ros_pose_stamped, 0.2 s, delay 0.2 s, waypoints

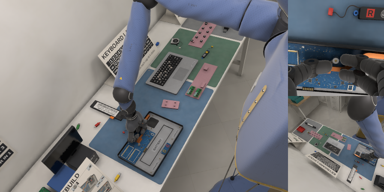R 661 -33 25, -4 -1 -100, -16 -99 2, 13, tips 0 -19 159, 15 17 161, -15 16 160. Base. Camera 207 581 1239, 33 -55 -77, -92 -35 -14
pose: {position: {x: 0.6614, y: -0.0332, z: 0.0252}, orientation: {x: 0.996, y: -0.082, z: -0.019, w: 0.008}}
gripper: {position: 0.0126}
thumb: {thumb_x: 0.0000, thumb_y: -0.0186, thumb_z: 0.1587}
index: {index_x: 0.0152, index_y: 0.0168, index_z: 0.1606}
middle: {middle_x: -0.0152, middle_y: 0.0163, middle_z: 0.1596}
base: {forward: 0.0000, left: 0.0000, turn_left: 0.000}

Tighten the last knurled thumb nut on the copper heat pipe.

pose: {position: {x: 0.6627, y: -0.0381, z: 0.0246}, orientation: {x: 0.939, y: 0.341, z: -0.004, w: 0.037}}
thumb: {thumb_x: 0.0000, thumb_y: -0.0184, thumb_z: 0.1586}
index: {index_x: 0.0152, index_y: 0.0164, index_z: 0.1604}
middle: {middle_x: -0.0152, middle_y: 0.0165, middle_z: 0.1596}
base: {forward: 0.0000, left: 0.0001, turn_left: 0.000}
